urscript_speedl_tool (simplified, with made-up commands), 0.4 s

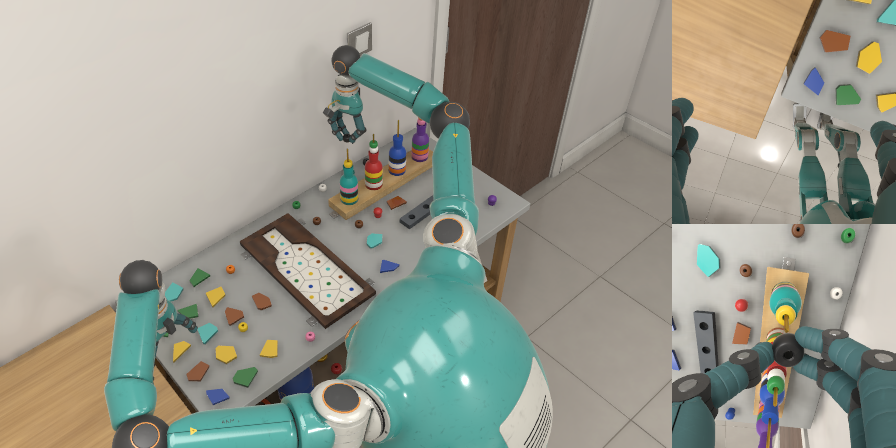R -17 1173 1477, -1 100 -1, -77 0 64, 12, tips 0 -14 145, 12 16 146, -12 14 147. L -390 1182 802, 0 100 0, 51 0 86, 126, tips 0 75 145, 12 -74 147, -12 -74 147. Base. Camera 1434, -3 71 70, 100 4 0

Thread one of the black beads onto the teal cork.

right: speedl(in_tool([0.002, -0.001, 0.051, 0.00, 0.00, 0.00]), a=5)
right: rq_move(255)
right: set_thumb([0.000, 0.000, 0.000])
right: set_index([0.000, 0.000, 0.000])
right: set_middle([0.000, 0.000, 0.000])
left: speedl(in_tool([0.000, 0.000, 0.000, 0.00, 0.00, 0.00]), a=5)
left: rq_move(0)
left: set_thumb([0.000, 0.000, 0.000])
left: set_index([0.000, 0.000, 0.000])
left: set_middle([0.000, 0.000, 0.000])
set_base([0.000, 0.000, 0.000])
